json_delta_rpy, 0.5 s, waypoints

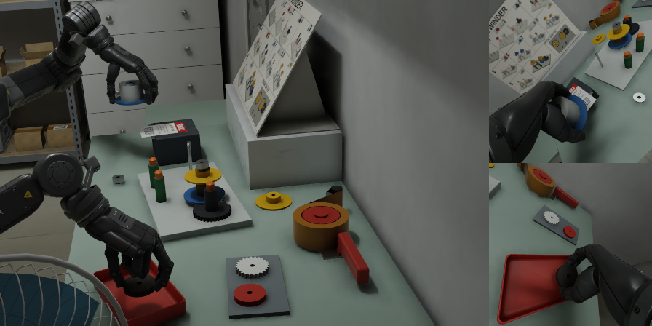R 429 -474 922, -1 0 -100, 96 -29 -1, 47, tips 15 15 125, 24 76 125, 7 77 125, -10 42 56, -22 42 51. L 454 206 1019, 0 0 -100, -95 31 0, 80, tips 15 -1 125, 21 -94 126, 4 -98 126, -12 -95 122, -27 -90 109. Base. Camera 442 -1449 1537, 16 90 -40, 98 -19 -4

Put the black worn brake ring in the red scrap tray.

{"right": {"position": {"x": -0.6, "y": -0.4, "z": -33.9}, "grip": 0.33, "thumb": {"thumb_x": 1.4, "thumb_y": 14.8, "thumb_z": -2.0}, "index": {"index_x": 0.0, "index_y": -7.0, "index_z": -1.0}, "middle": {"middle_x": -1.0, "middle_y": -8.0, "middle_z": -1.0}, "ring": {"ring_x": -0.2, "ring_y": 0.2, "ring_z": -0.2}, "little": {"little_x": 0.4, "little_y": 0.0, "little_z": -0.1}}, "left": {"position": {"x": -0.2, "y": -0.1, "z": 0.5}, "rotation": {"roll": -0.1, "pitch": 0.0, "yaw": 0.0}, "grip": 0.69, "thumb": {"thumb_x": -0.3, "thumb_y": -26.9, "thumb_z": -1.0}, "index": {"index_x": -1.3, "index_y": 16.0, "index_z": 0.8}, "middle": {"middle_x": 1.4, "middle_y": 8.9, "middle_z": 0.4}, "ring": {"ring_x": 0.9, "ring_y": 4.3, "ring_z": 0.2}, "little": {"little_x": -0.3, "little_y": -1.6, "little_z": -0.1}}, "base": {"forward": -0.1, "left": 0.1, "turn_left": 0.0}}
